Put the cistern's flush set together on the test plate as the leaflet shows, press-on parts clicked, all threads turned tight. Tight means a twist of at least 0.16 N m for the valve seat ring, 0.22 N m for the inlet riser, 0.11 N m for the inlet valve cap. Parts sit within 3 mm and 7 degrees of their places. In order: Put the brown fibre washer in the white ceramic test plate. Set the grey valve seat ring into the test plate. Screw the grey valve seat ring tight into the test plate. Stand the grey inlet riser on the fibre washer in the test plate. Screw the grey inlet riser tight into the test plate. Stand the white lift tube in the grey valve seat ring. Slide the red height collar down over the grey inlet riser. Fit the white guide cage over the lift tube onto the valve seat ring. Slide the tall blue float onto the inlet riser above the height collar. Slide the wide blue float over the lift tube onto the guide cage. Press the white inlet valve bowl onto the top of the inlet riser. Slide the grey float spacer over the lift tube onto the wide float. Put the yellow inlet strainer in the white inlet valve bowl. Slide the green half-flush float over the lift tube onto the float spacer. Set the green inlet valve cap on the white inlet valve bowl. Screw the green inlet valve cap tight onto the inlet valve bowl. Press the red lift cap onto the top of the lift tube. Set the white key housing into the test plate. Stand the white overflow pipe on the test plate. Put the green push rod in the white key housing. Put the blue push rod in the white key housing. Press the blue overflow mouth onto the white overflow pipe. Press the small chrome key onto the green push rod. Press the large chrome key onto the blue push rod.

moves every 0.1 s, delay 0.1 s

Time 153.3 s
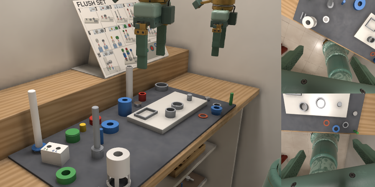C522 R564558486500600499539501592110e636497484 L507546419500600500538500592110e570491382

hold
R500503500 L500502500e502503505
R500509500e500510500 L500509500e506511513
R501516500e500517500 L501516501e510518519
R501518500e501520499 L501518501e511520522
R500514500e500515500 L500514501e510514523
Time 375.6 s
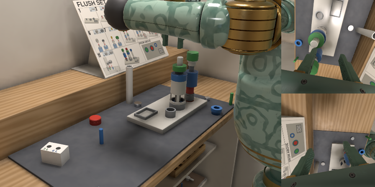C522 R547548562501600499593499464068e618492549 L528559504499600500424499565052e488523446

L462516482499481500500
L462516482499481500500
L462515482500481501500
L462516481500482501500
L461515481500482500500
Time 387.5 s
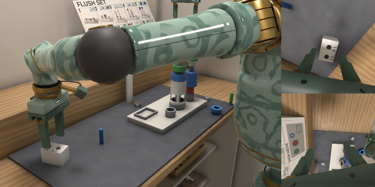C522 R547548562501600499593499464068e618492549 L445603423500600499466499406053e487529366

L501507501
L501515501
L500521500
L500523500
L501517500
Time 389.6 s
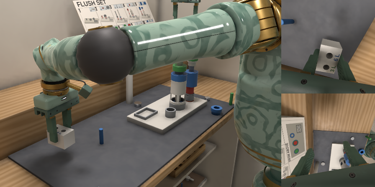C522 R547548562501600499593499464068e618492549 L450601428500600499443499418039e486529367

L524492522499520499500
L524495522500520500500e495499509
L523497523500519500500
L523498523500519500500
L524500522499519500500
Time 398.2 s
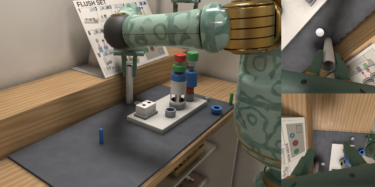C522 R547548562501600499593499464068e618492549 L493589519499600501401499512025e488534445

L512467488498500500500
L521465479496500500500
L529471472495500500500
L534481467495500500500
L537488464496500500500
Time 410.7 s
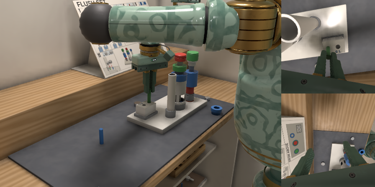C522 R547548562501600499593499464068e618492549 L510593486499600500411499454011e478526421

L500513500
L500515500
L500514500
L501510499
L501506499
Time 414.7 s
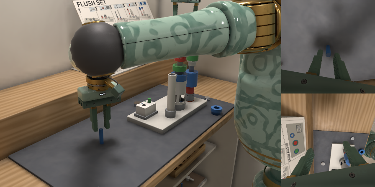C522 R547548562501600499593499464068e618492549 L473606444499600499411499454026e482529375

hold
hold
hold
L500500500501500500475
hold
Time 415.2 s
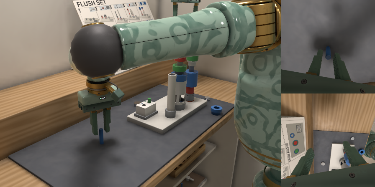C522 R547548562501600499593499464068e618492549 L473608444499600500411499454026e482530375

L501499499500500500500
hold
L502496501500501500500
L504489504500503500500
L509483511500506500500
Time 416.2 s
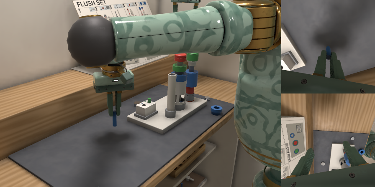C522 R547548562501600499593499464068e618492549 L484597456499600500402499478011e479528383

L529482532500519499500
L529482533500519499500
L529482533500519500500
L529484533500519500500
L525488528500516500500
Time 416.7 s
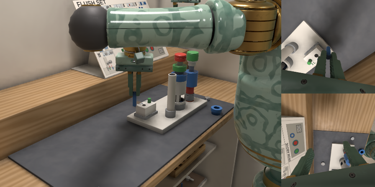C522 R547548562501600499593499464068e618492549 L499588473499600500401499512011e476525402

L518497520500511500500
L510502510500506500500
hold
L501500500
hold
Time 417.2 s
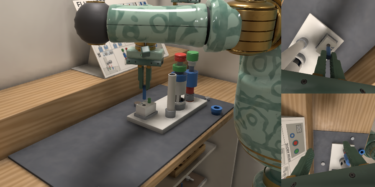C522 R547548562501600499593499464068e618492549 L506587480499600500404499527011e477524414

hold
L500506500501500499500
L500511501
L499512501
L500510500
L500508500
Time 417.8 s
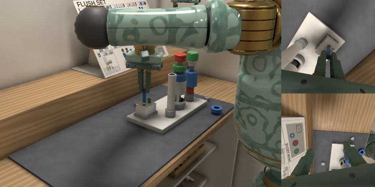C522 R547548562501600499593499464068e618492549 L506591481500600500404500527011e477527414

L501508499
L500510500
L500513500
L500515499
L501514499
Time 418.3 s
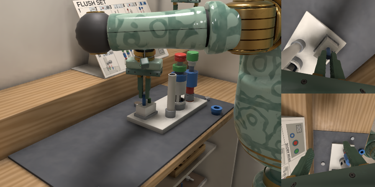C522 R547548562501600499593499464068e618492549 L506596481500600500404500526011e477530414

L501510499
L501506500
hold
hold
hold
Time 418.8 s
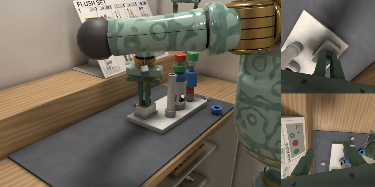C522 R547548562501600499593499464068e618492549 L506601481500600501404500527011e477533414

L500499499500500500512
hold
hold
hold
L500495500
L500486500
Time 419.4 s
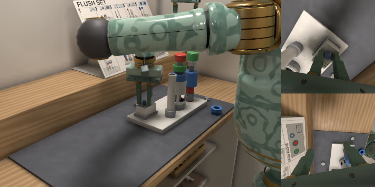C522 R547548562501600499593499464068e618492549 L506601481500600501404500527023e477533414

L501471500
L501457500
L501448500
L502444500
L509447498500500499504e502465499
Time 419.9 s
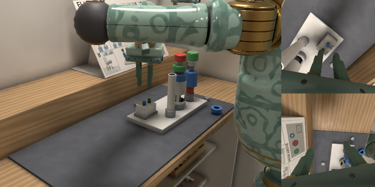C522 R547548562501600499593499464068e618492549 L506582480499600501404499527023e476524413

L521453494
L535468491500500500504
L547485489
L552500490499500500504
L553510493
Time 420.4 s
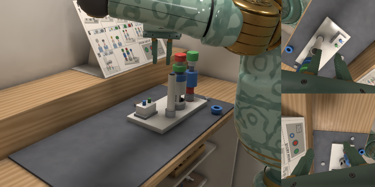C522 R547548562501600499593499464068e618492549 L521565476499600502404499526035e478510415

L553516499499500499504
L552519506
L551520513500500499504
L548520519
L544522525500500500504
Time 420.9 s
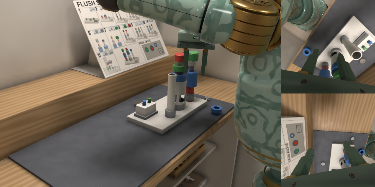C522 R547548562501600499593499464068e618492549 L547574478499600501404499526043e485509437

L541524528
L538528528500500499504
L534534527
L528541522501500500503
L521547515
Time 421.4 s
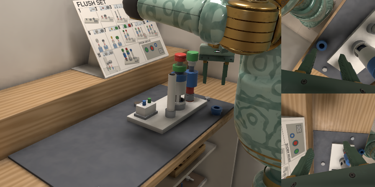C522 R547548562501600499593499464068e618492549 L566589492500600500404500526054e500518461

L514544508
L506535502
L502521499
L501509499
hold
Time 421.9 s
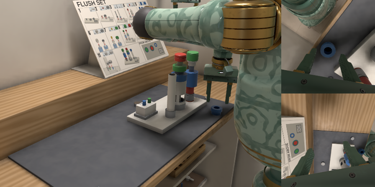C522 R547548562501600499593499464068e618492549 L571606494500600500404500526054e507532466

hold
hold
L500500499
L500501499
L500505500
L500510500
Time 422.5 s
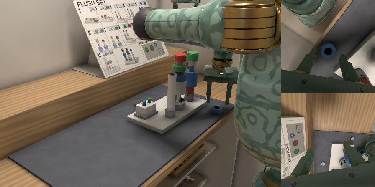C522 R547548562501600499593499464068e618492549 L571606494500600501404500526054e506533466

L500516500
L500518500
L500514499
L500507499
hold
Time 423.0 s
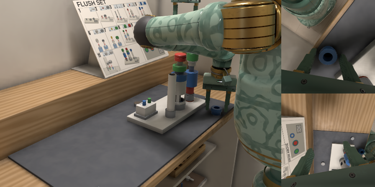C522 R547548562501600499593499464068e618492549 L571614495500600501404500526054e507538466

hold
L501500500500500500460
L501500500500500500460
L500500500500500500463
hold
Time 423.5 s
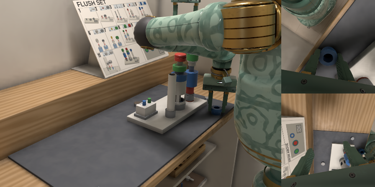C522 R547548562501600499593499464068e618492549 L571614495500600501404500526036e507539466

L500498500
L500489500
L501478500
L501462500
L500450500
L500443499499500500500
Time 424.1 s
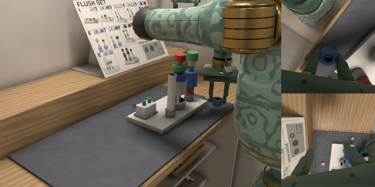C522 R547548562501600499593499464068e618492549 L571603495500600501404500526036e506533466

L498443498498500500500
L490445496497500500500
L482448492497500501500
L472453488497500501500
L464458485496500501500
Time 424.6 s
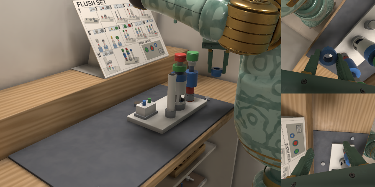C522 R547548562501600499593499464068e618492549 L566575492499600498404499526036e503511462

L458465483496500501500
L454470482496500501500
L452476481496500501500
L450482481496500501500
L451496481496500501500
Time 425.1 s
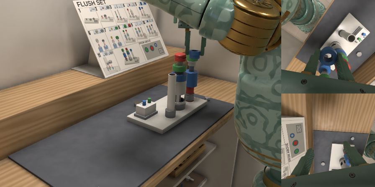C522 R547548562501600499593499464068e618492549 L543560484497600493404499526036e490500443

L456511482496500502500
L472521488
L488523495498500501500
L497515499
hold
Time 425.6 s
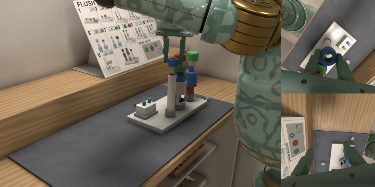C522 R547548562501600499593499464068e618492549 L528566479496599488404499526036e482506430

L500500499
hold
L501500500
L501503502500500501500
L501507503
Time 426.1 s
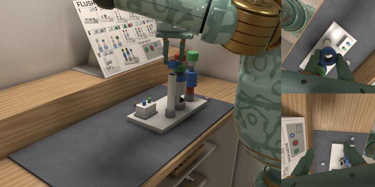C522 R547548562501600499593499464068e618492549 L528567479496599488404499526036e482507430

L501509502
L501509501
L500508500
L500507500
L500504498
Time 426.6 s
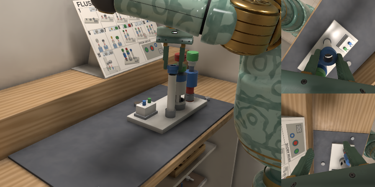C522 R547548562501600499593499464068e618492549 L528571480495599488404498526036e482510432

L500502497
L500501497503500499500
L500502498505500499500
L500503499508501498500
L500504500509500498500
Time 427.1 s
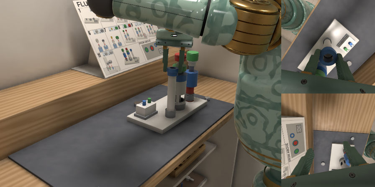C522 R547548562501600499593499464068e618492549 L527573479496600493404498526036e481512429

L500503500506500499500
hold
hold
hold
hold
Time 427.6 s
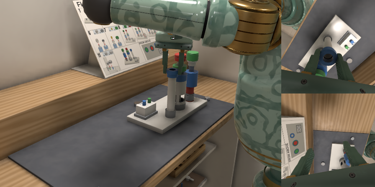C522 R547548562501600499593499464068e618492549 L527574479498600500404498527036e479515425

L501501499
L501503500501500499500
L501505500
L500506500
L500508499
L500509499
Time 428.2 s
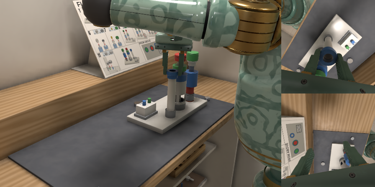C522 R547548562501600499593499464068e618492549 L528575479499600501404499527036e479516425

hold
hold
L500504499
L500501499
L500500499
hold
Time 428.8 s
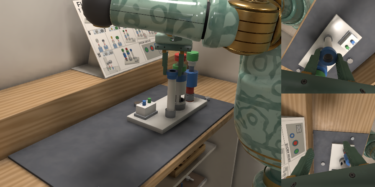C522 R547549562501600499593499464068e618492549 L528575479499600501404499527036e479516425

hold
L501500500500500501514
hold
hold
hold
hold
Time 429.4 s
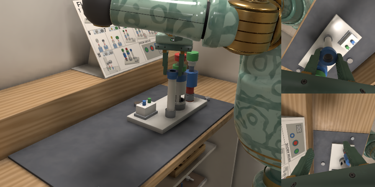C522 R547548562501600499593499464068e618492549 L528575479498600501404498527036e479516425

hold
hold
hold
L500496499500499500500
L500488499500498500500
L503483500500493500500
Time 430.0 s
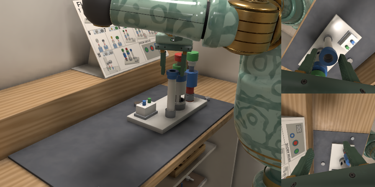C522 R547548562501600499593499464068e618492549 L528575479498600501404498526050e479516425

L508484502500487499500
L513487504500482499500
L516491505500480500500
L518494505500480500497
L519496505500481500500
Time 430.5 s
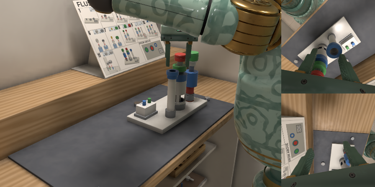C522 R547548562501600499593499464068e618492549 L532568480499600501400499502050e481508428

L519497505500481500500
L519499506500481500500
L519500507500480500500
L519500507500481500500
L518501507500481500500
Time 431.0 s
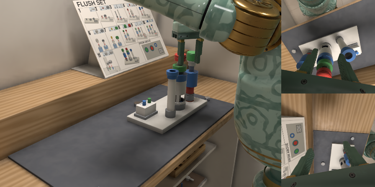C522 R547548562501600499593499464068e618492549 L542567483498600500405498467047e487501437

L518501507500481499500
L517501508500481499497e514488515
L517502509500481500500
L516502511501480500500
L516503511501480500500
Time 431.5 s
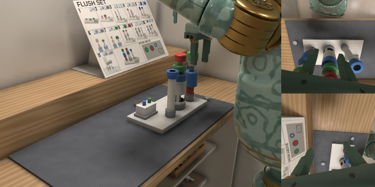C522 R547548562501600499593499464068e618492549 L551568487499600499422499437044e494495446

L515503512500481500500
L514502513500481500500
L513502513500481500500
L513503514501481500500
L512503515501481500497
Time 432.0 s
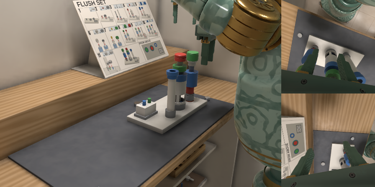C522 R547548562501600499593499464068e618492549 L558570494498600499449499414044e503492454

L510503516500480500500
L510503516500480499500
L509504516501481499500
L507504516501481500500
L506504517500481500500
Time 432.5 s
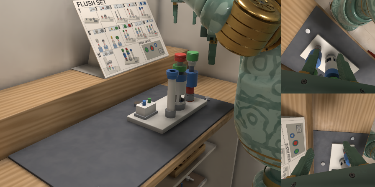C522 R547548562501600499593499464068e618492549 L564572502499600499483499402041e511490460

L507505517500481500500
L506506517500480500500
L505507517501481500500
L504508517501481500500e516500509
L504509516501481500497
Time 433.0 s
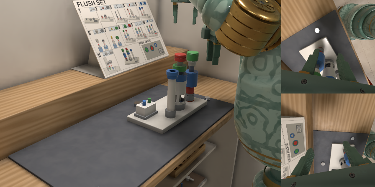C522 R547548562501600499593499464068e618492549 L567575511499600499518499402041e518491466

L503509515500480500500
L503510514500480500500
L503512514500481500500e504517510
L503514512501481500500e500520509
L502516511501481500500e499521508
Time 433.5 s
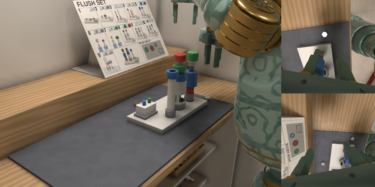C522 R547548562501600499593499464068e618492549 L569581519499600499551499414038e525494471

L501516509500481500500e501518507
L501517506500480500500e500520507
L501519504500481500497e500517506
L501520502500483500500e500516504
L500526501500488500500e498522504
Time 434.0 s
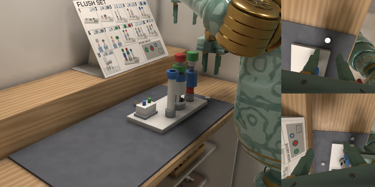C522 R547549562501600499593499464068e618492549 L570590523499600499578500437035e525504475

L500538499500494500500e499531506
L500542498e499534505
L500536499e498533503
L500522499e497523500
L500510499e499511500
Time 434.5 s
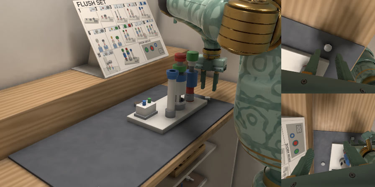C522 R547548562501600499593499464068e618492549 L570607523500600498584499446035e525519477

Le500502500
hold
L500499499
hold
hold
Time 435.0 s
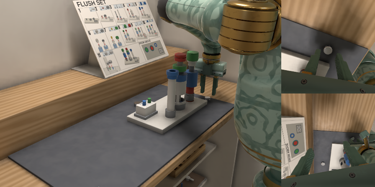C522 R547548562501600499593499464068e618492549 L570610523500600499584499446035e524522477

L500503500
L500508501500500501500
L501514501e501517500
L501516501e498523498
L500512500e498518498
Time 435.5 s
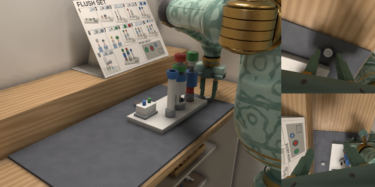C522 R547548562501600499593499464068e618492549 L570614524499600499584500446035e525525477

L500507500
hold
hold
hold
L500499499500500500465
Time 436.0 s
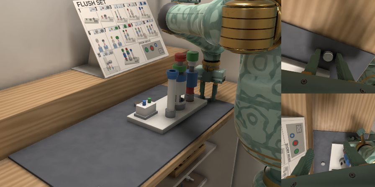C522 R547548562501600499593499464068e618492549 L570616524499600499584500446035e525530477

hold
hold
L500500500
L500495500
L500486500
L501471500
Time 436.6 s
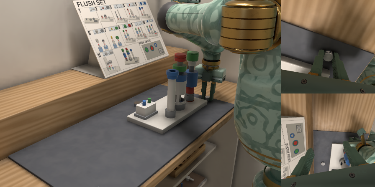C522 R547548562501600499593499464068e618492549 L570615524499600499584500446021e525530477

L501457500
L500448500
L499445500500502499500
L491448502500505499500
L478455505500507500500
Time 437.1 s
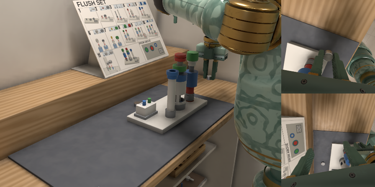C522 R547548562501600499593499464068e618492549 L570592524500600500583500444021e521516475

L464467508499509500500
L453479509499510500500
L447490508500510500500
L445497505501509500500
L446503500500509501500e476506482
